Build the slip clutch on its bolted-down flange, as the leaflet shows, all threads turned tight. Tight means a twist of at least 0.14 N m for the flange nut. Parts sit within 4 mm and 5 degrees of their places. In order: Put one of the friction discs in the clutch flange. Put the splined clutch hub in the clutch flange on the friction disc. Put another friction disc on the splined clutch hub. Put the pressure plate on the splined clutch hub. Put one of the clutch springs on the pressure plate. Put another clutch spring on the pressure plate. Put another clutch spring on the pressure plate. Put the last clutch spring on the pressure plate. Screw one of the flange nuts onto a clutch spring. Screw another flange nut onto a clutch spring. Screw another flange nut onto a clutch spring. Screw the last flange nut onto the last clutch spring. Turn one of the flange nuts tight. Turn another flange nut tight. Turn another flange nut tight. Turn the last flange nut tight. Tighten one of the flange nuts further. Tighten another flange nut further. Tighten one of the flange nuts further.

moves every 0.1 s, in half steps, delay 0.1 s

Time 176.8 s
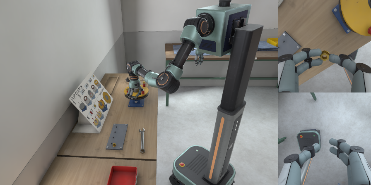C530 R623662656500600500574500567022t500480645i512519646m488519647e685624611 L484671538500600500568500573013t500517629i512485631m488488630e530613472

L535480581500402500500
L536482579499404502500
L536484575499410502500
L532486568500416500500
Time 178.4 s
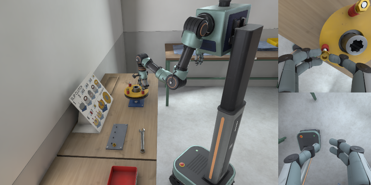C530 R623662656500600500574500567022t500480645i512519646m488519647e685624611 L496672567499600498455502589013t500517629i512485631m488488630e548630509

L501512498
L501510498500504500500
L501506498500516500500
L501502498500536500500
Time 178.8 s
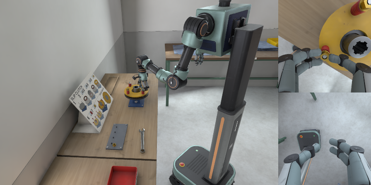C530 R623662656500600500574500567022t500480645i512519646m488519647e685624611 L496675567499600497456502590013t500517629i512485631m488488630e549630509

L501502498500572500500
L502502496500604500500
L502502496501618498500
L502500496501618498500t500498500m500502499
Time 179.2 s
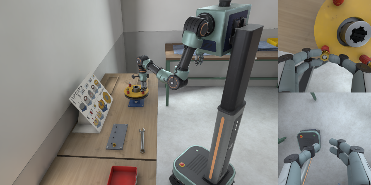C530 R623662656500600500574500567022t500480645i512519646m488519647e685624611 L496675567498600498503502600012t500516629i512486630m488488630e549630509

L502500496500622500500
L502500496500618500500
L502500496501620498500
L502500496501618498500
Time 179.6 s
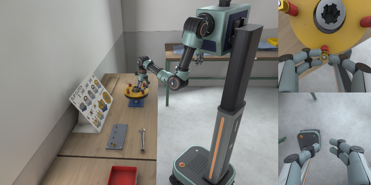C530 R623662656500600500574500567022t500480645i512519646m488519647e685624611 L496675567497600500578502562011t500516629i512486630m488489630e550630507

L502500496500622500500
L502500496500618500500
L502500496500618500500
L502500496500618500500
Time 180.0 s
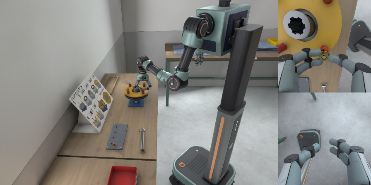C530 R623662656500600500574500567022t500480645i512519646m488519647e685624611 L496675566498600503598502480011t500516629i512486630m488489630e549630505

L501500498498618499500
L501500498498618499500
L501500498501618498500
L501500498501616498500
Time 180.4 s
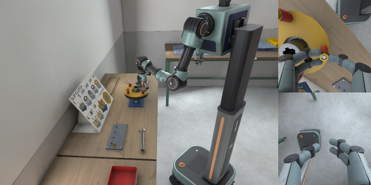C530 R623662656500600500574500567022t500480645i512519646m488519647e685624611 L496675566500600503548502412011t500515629i512486630m488489630e547630505

L504500497500614500500m500503498
L504500497500614500500
L504500497500612500500
L504500497500614500500
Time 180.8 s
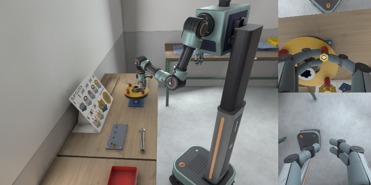C530 R623662656500600500574500567022t500480645i512519646m488519647e685624611 L496675567502600502467502406011t500515629i512486630m488489630e546629506

L504500497500616500500
L504500497498614499500
L504500497498612499500
L504500497500614500500
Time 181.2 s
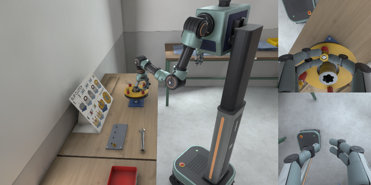C530 R623662656500600500574500567022t500480645i512519646m488519647e685624611 L496675567502600499408502461011t500516629i512486630m488489630e546630508

L504500497500612500500
L505500496500612500500
L502500496501594498500
L502500496500552500500
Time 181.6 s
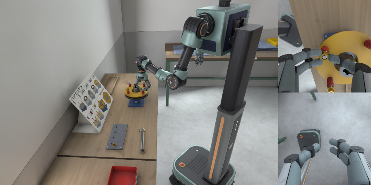C530 R623662656500600500574500567022t500480645i512519646m488519647e685624611 L496675567501600497409502541011t500516629i512486630m488489630e548630509

L502500496500514500500
hold
hold
L500500496500500500500t500499500i500502499m500501499
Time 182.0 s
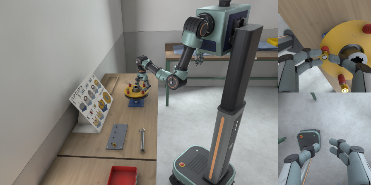C530 R623662656500600500574500567022t500480645i512519646m488519647e685624611 L496675567500600498421502561011t500516629i512486630m488489630e548630509

Lt500499500i500501500m500501500
Lt500502500i500499500m500499500
Lt500503500i500497500m500497500
Lt500505500i500495500m500495500
L499496497500502500500t500507500i500492500m500489500
L500480500i500493500m500490500
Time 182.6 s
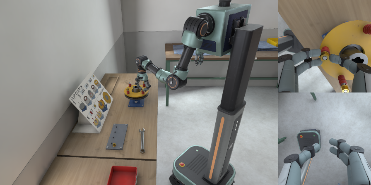C530 R623662656500600500574500567022t500480645i512519646m488519647e685624611 L496676567500600497421502561016t500519629i512484630m488487630e548630509

L502464496500496500500t500503500
L500458478500472500500t500501501m500496501
L500460455502448501500
L499468436501426503500
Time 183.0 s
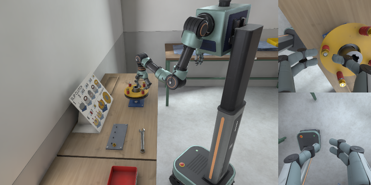C530 R623662656500600500574500567022t500480645i512519646m488519647e685624611 L496670565500600497417502555030t500524629i512477630m488478630e546630508

L500478426501416503500
L499484423502410501500
L498486425502408501500
L499484428502410501500
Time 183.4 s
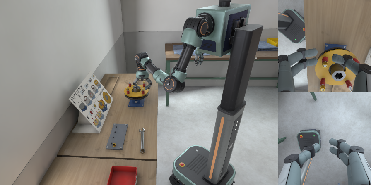C530 R623662656500600500574500567022t500480645i512519646m488519647e685624611 L496665551500600498400500500030t500524630i512477630m488477631e540625488

L500484430502414501500
L500486430502416501500
L499488436502422501500
L501496454500442500500
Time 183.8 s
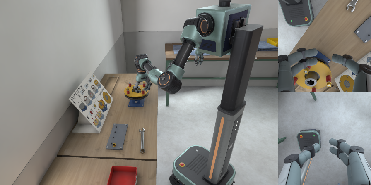C530 R623662656500600500574500567022t500480645i512519646m488519647e685624611 L496662536500600500419500441030t500524630i512477630m488477631e529607464

L500508473500466500500
L501510489
L502504496500496500500
hold
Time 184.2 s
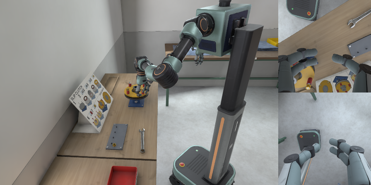C530 R623662656500600500574500567022t500480645i512519646m488519647e685624611 L495663529500600500440500420030t500524630i512477630m488477631e524595456

hold
hold
B495505494
B487516482
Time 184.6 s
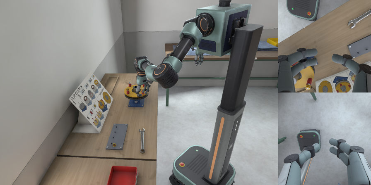C530 R623662656500600500574500567022t500480645i512519646m488519647e685624611 L496663530500600500440500420030t500524630i512477630m488477631e524595456

B479526470
B477527469
B482520477
hold
